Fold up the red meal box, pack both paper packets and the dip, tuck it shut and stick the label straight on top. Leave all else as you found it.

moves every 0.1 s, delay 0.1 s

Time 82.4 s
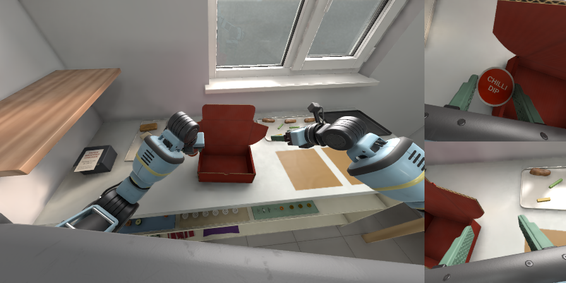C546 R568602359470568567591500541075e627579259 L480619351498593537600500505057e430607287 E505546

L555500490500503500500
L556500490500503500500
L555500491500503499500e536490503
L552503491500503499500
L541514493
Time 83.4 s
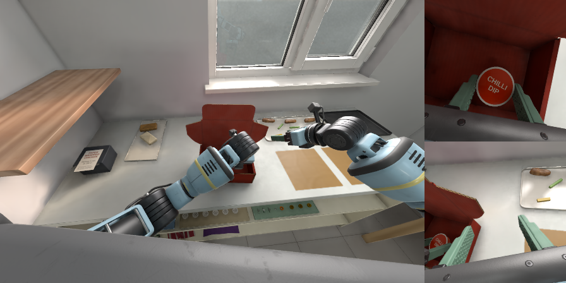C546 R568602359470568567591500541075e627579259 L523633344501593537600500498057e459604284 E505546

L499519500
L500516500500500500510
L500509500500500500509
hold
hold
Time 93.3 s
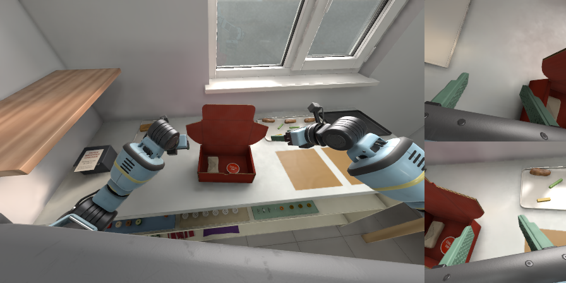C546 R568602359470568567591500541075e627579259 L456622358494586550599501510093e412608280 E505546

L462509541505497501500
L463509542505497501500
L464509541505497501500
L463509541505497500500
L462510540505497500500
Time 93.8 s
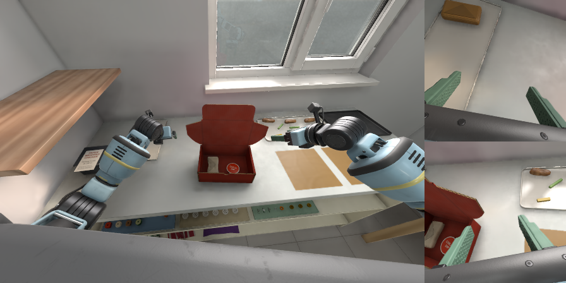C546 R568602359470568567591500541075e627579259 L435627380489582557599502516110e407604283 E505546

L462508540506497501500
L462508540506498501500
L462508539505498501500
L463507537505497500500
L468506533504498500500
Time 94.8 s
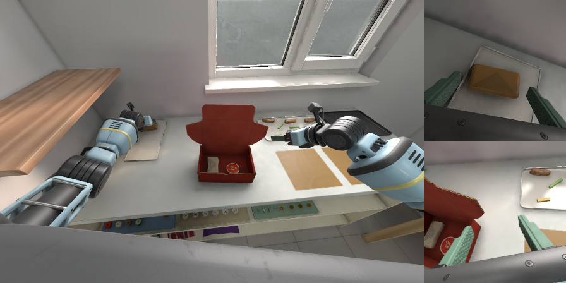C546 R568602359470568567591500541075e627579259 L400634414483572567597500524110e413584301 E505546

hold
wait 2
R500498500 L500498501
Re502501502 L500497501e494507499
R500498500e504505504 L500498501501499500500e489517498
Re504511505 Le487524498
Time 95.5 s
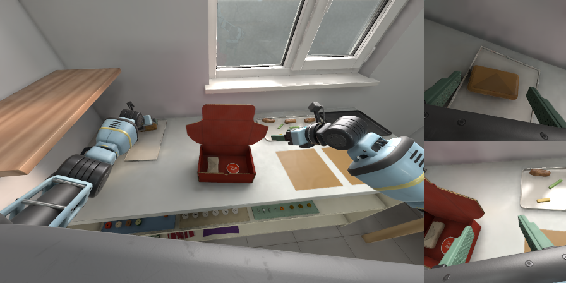C546 R568601358470568567591500541075e627579259 L401632414483572568597500524110e412584300 E505546

R500497500e504511506 L499497501e488522499
R500500500e503510505 L499498500e491519500
R500500500e502508504 L500500500e494513500
Re501504502 Le497506501
hold
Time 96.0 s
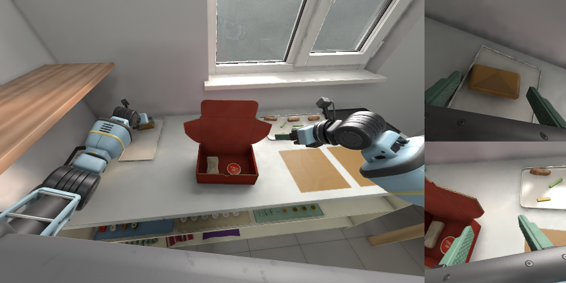C546 R568593352470568567591500541075e628576256 L400626408483571568597500525110e406587294 E505546

hold
hold
L500501500
L500501500
L500507506499500500500
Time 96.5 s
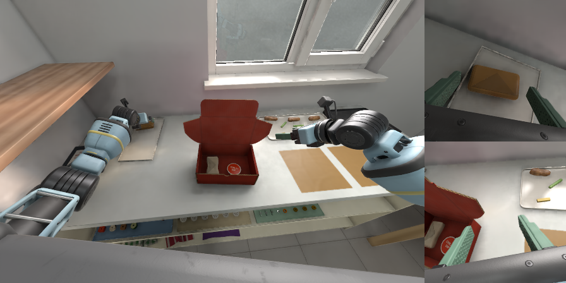C546 R568593352470568567591500541075e628576256 L400625408483571568597500525110e406587293 E505546

L500516512
L500519512
L500518509499499500500
L503511507
L509504505500500500500
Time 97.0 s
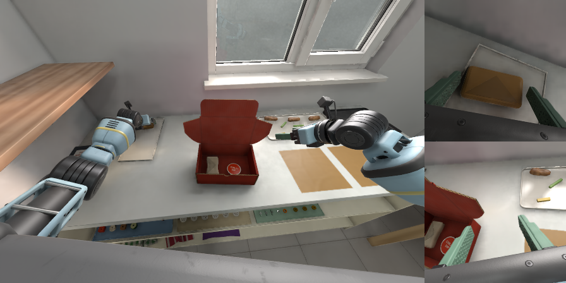C546 R567593352470568567591500541075e628576256 L400632412482572567597500526110e413581299 E505546

L508503502
L504504500
L501503500
hold
hold
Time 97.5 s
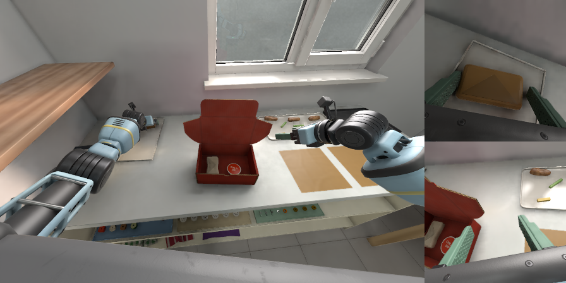C546 R567593352470568567591500541075e628576256 L402634414482572567597500526110e417579302 E505546

L500500500500500499479
hold
L499501500500500500500
L499501500500500500497
L500501500
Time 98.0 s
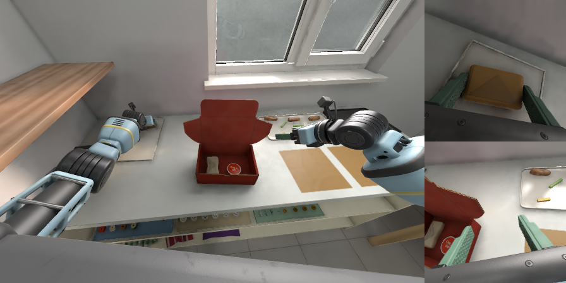C546 R567593352470568567591500541075e628576256 L402634414483572567597500526089e417579302 E505546

hold
hold
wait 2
L500496499
L500489498
L500482494
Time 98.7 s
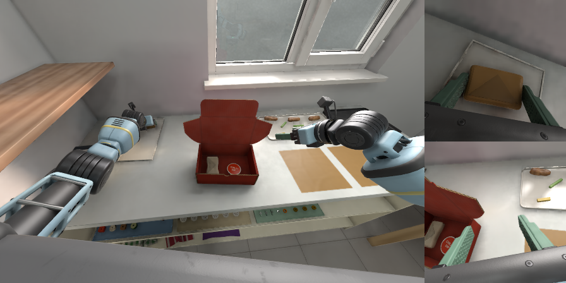C546 R567593352470568567591500541075e628576256 L402633414483572567597500526087e416580301 E505546

L502480490
L502487491
hold
L500500500
hold
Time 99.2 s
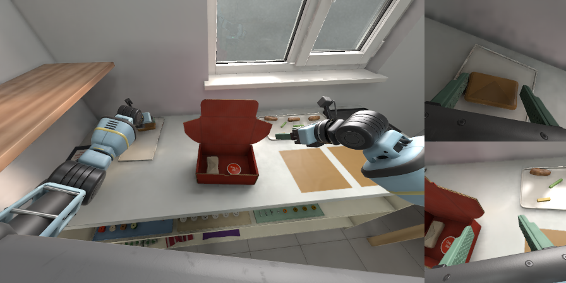C546 R567593352470568567591500541075e628576256 L403627410483572567597500525087e410585296 E505546

L500500500500500500523
L500503502498499500500
L500506504495499499500
L501509504496499499500
L500513501
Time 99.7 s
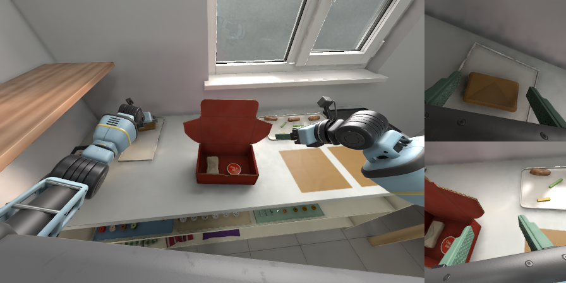C546 R567593352470568567591500541075e628576256 L403628412483575564596500526110e413582299 E505546

L500515499499500500500
R500500500 L500513500500500500473
L501509500
L500506500
hold
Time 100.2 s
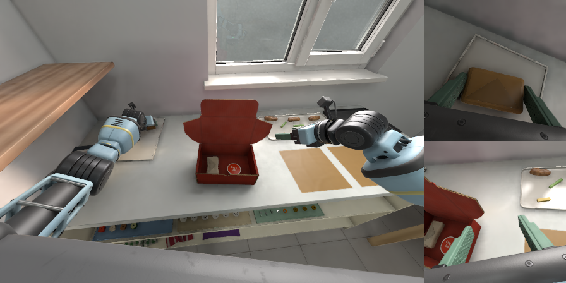C546 R568593352470568567591500541075e628576256 L403634412482575563596500527086e416580301 E505546

L499503500499500500497
hold
L500502499
L500498499
L500492498
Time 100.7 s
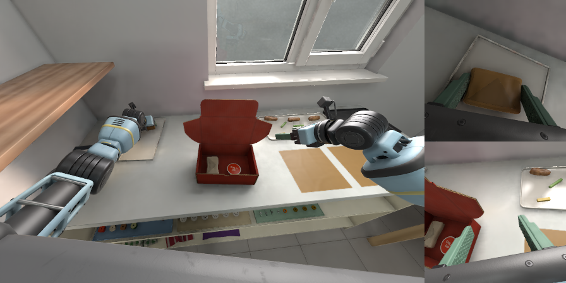C546 R568593352470568567591500541075e628576256 L403634412482576563596500527083e417580301 E505546

L500486495
L501484491
L502488493
L501495497
hold
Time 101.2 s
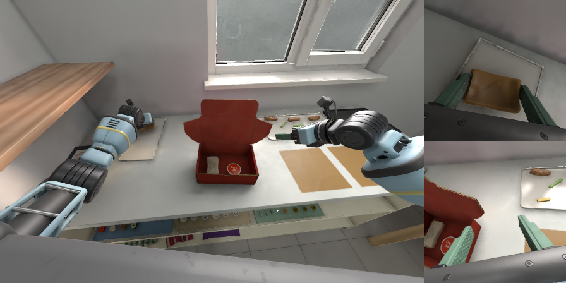C546 R568593352470568567591500541075e628576256 L404628409482576563596500527081e412584297 E505546

hold
hold
R500499500 L500498500501500500500
hold
hold
hold
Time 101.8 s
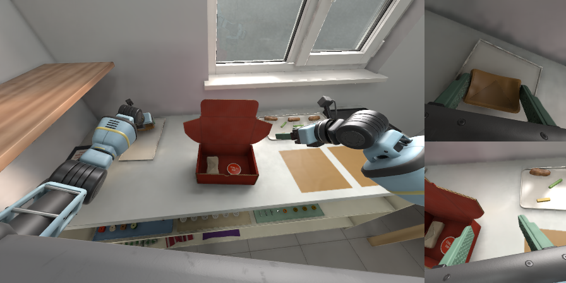C546 R568593352470568567591500541075e628576256 L404628409482576563596500527081e411585297 E505546

hold
hold
R500499499
hold
R500499500
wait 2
L508499491500501500500
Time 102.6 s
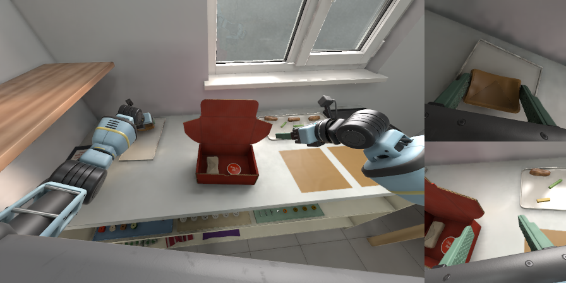C546 R568592352470568567591500541075e628576256 L404628409482576563596500527081e411585297 E505546

L516498482500502500500
L519498477500503500500
L520497476500504500500
L521498475500504500500
L523499475500504500500
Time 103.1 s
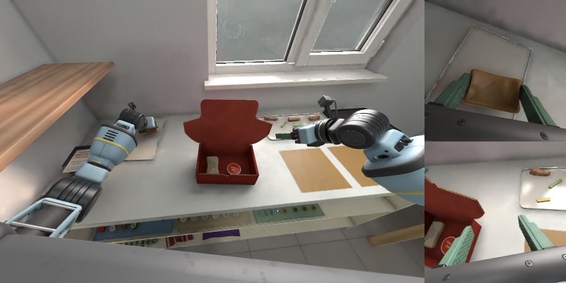C546 R568592352470568567591500541075e628576256 L413627398486576564598500522081e406594289 E505546

L523499474500504500500
L524499472500504500500
L525499471500503500500
L525499471500503500500
L525499471500504500500
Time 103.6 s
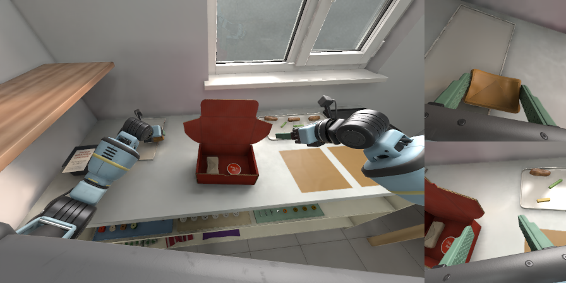C546 R568592352470568567591500541075e628576256 L426627383490575565599500515081e403602279 E505546

L524499471500504500500e494509485
L524499471500504500500
L525500471500504500500
L526500471500504500500
L526500470500504500500
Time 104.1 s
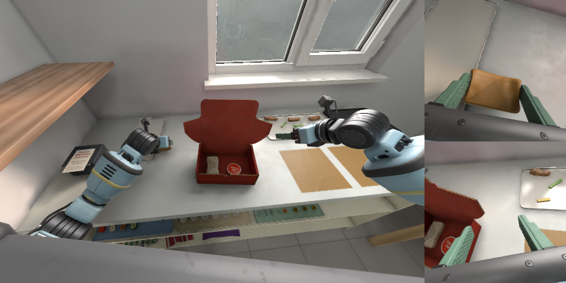C546 R568592352470568567591500541075e628576256 L439626367495575566600500508081e401608271 E505546

L525499471500503500500
L525499471499503500500
L525499471499504500500
L525500471500504500500
L520500476500503500500
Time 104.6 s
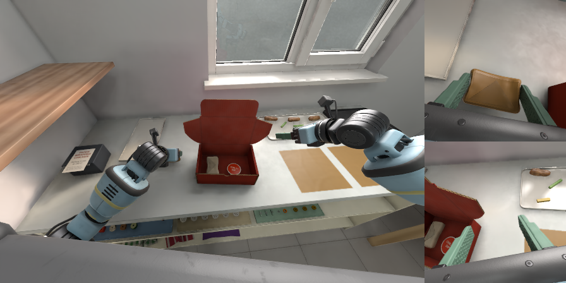C546 R568592352470568567591500541075e628576256 L453626351499576565600500501081e403613264 E505546

L516500481500502500500
L508499491500501500500
L503500497
hold
hold
L504488499e501496507
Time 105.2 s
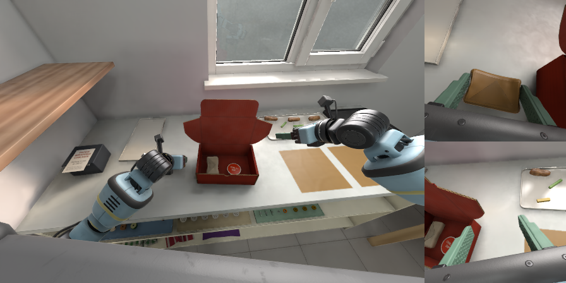C546 R568592352470568567591500541075e628576256 L459626345501576566600500498081e405615261 E505546

L509476497e506495514
L513468497
L517468497500500500500
L524470499
L531477500
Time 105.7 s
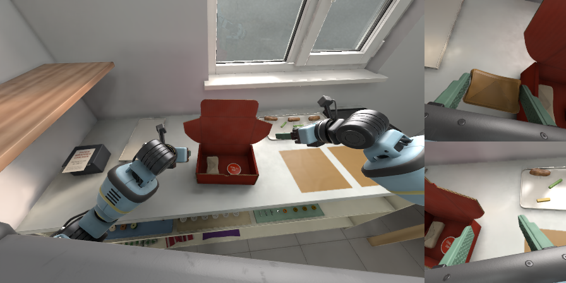C546 R568592352470568567591500541075e628576256 L465612343501575566600500498081e410613269 E505546

L538487501
L543494503501500499500
L545499504
L544500504e533494512
L544500505
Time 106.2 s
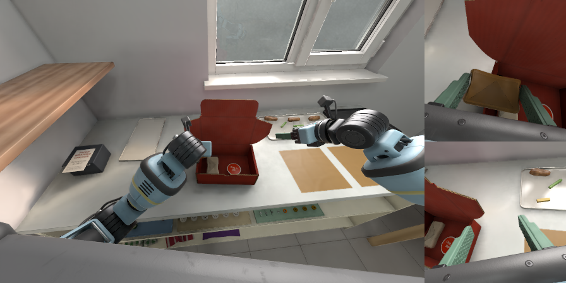C546 R568592352470568567591500541075e628576256 L487607345501575566600500498081e429611278 E505546

L543501506
L543501507
L543501508
L542502508501501500500
L540504508
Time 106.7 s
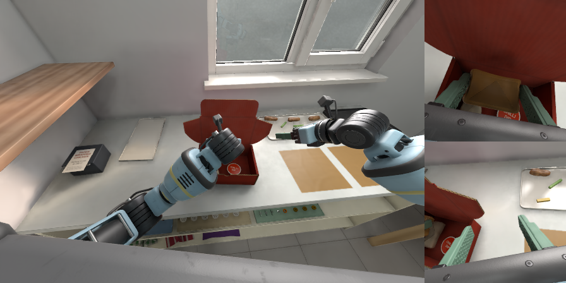C546 R568592352470568567591500541075e628576256 L510607349501574567600500498081e447606283 E505546

L532512507
L522521507e512497499
L511529506e502502497
L503531505
L500530504
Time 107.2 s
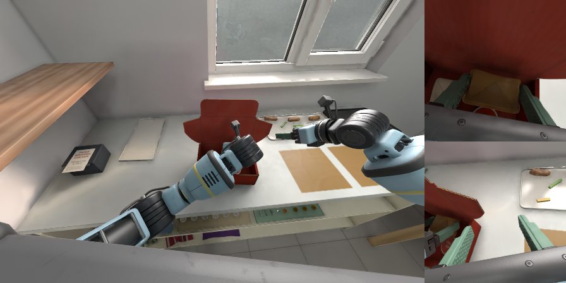C546 R568592352470568567591500541075e628576256 L523618353501574567600500498081e458603283 E505546

L500526502
L500519501
L499516500
L499514500
L500514499500500500523
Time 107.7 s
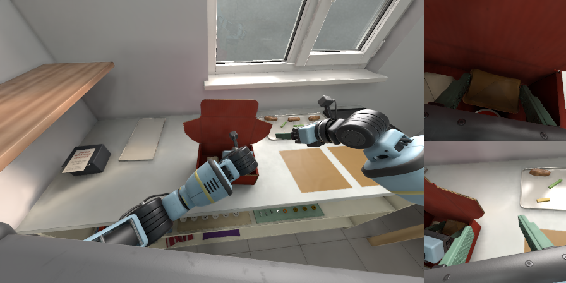C546 R568592352470568567591500541075e628576256 L523629354501574567600500498081e456606280 E505546

L500509499
hold
hold
hold
hold
L500487496500503500500
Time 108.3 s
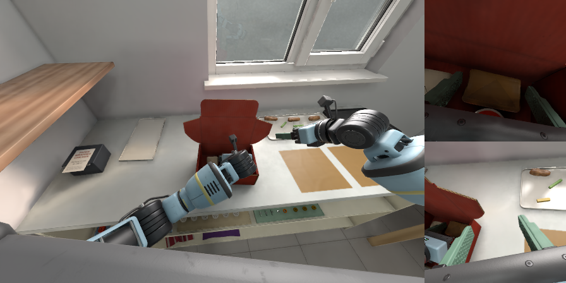C546 R568592352470568567591500541075e628576256 L523633353501574567600500498104e456607279 E505546

L500474492500506500500
L500462488500509500500e489497508
L497457486500511500470e487495510
L486458489501511500500e481497509
L474463495501510500500e473498509
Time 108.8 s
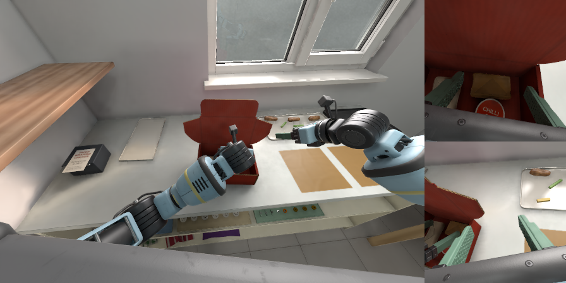C546 R568592352470568567591500541075e628576256 L521616348512574567599500483093e452607281 E505546

L462473501501508500500
R498499500 L455478506502507499500
R487499500 L453483507502507499500
R474499501 L453483508502507500500
R470500501 L452482508502506500500
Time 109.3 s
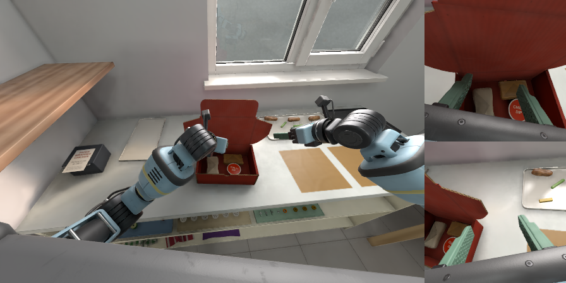C546 R564592352470568567591500541075e627576257 L499602349523571566595500468074e432607284 E505546

R474499501 L453482508502506499500e457493498
R485499500 L457484507502506499500e458492497
R495500500 L461485506502505500500
L469489504502504500500
L477491503501503500500
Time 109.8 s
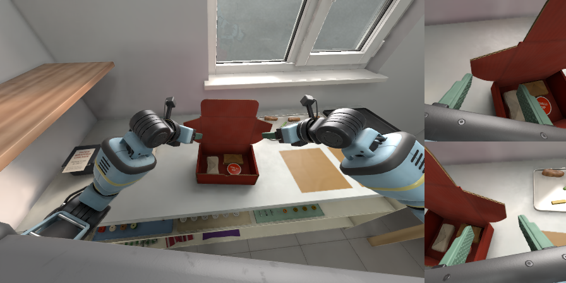C546 R555592352470568567591500541075e622579263 L476593353530569566591500458074e411603282 E505546

L488496502
hold
hold
hold
hold
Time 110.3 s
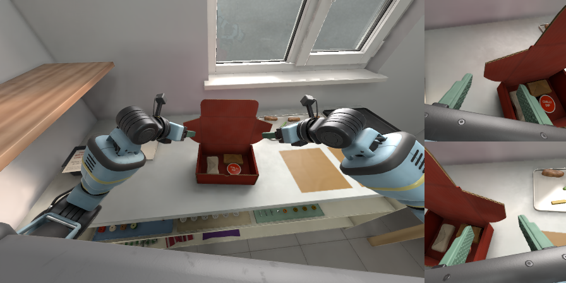C546 R555592352470568567591500541075e622579263 L472592353532569566590500456074e405602281 E505546

R499500501 L499500501
R499500502 L499500502 B498499500
R499500503 L498500504 B496497501
R498499504 L498500506501501500500 B495496502
R497499506500501500500 L498499507 B494495502
R496500509 L497500510 B492494502
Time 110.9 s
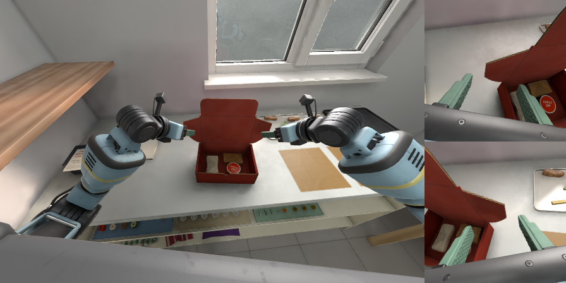C546 R554592354470568567591500541075e621579264 L471592355532568566590500456074e405602281 E505546

R496500510 L496500511 B490493502
R497500510 L496500511 B489492502
R496500510 L496499512500501500500 B489491503
R495500512500501500500 L495500515 B488491503
R495500513 L495500515 B487491503
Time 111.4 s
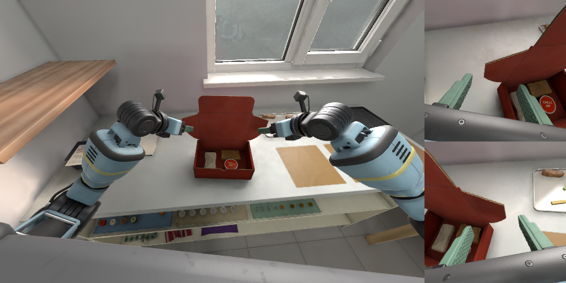C546 R552592359471568567592500540075e617580269 L469592361533568565589500455074e405600283 E505546

R495500513 L495500514500501500500 B487490503
R495500512500501500500 L495499514 B488490503
R496500512 L495500514 B488491503
R495500512 L496501513 B489492503
R495500511 L495500512 B489492503
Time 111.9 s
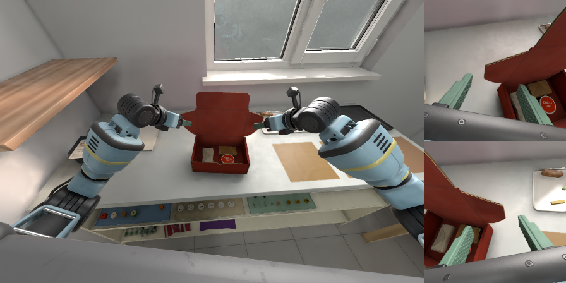C546 R549592366472568568592500538075e612580274 L466592369534568565589500454074e405597285 E505546

R496499509500501500500 L496499511500501500500 B490492503
R498500508 L497500510 B492493502
R498500507 L498501508 B493495502
R497501506 L498501506 B495496501
R498500504 L497500504 B496497501
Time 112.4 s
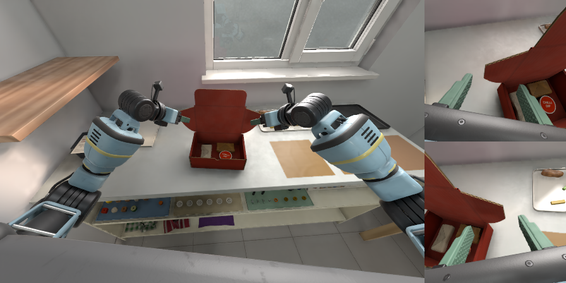C546 R547592371472568568593500538075e608579277 L465592374534568564588500453074e405595287 E505546

R500500502
L500500501
hold
hold
hold
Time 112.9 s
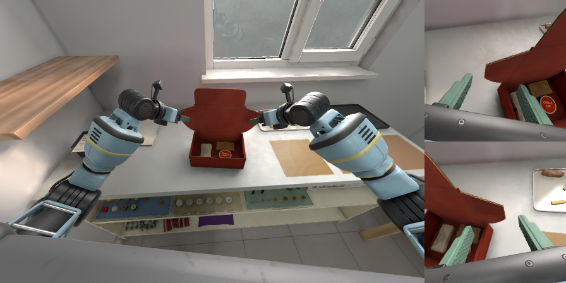C546 R547592372473568568593500538075e608579278 L464592376534568564588500453074e406595287 E505546

hold
R497507506 L504507505
R493514512499500500500 L508514511499500500500
R491518516 L510518514
R491517516499501500500 L510516514499500500500
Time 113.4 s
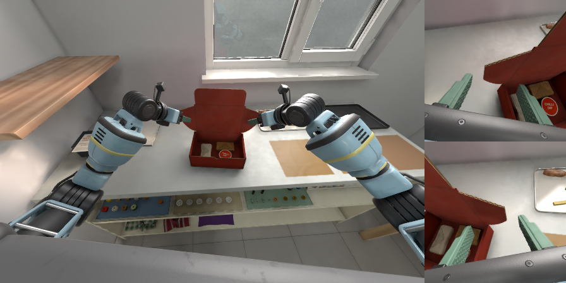C546 R546595374472569567593500538075e605580279 L466595378534569564588500453074e408595288 E505546

R490515513 L510514511
R489510509499500500500 L511510507
R489506504 L512506503
R489502500 L512502499
R491500495 L508500494
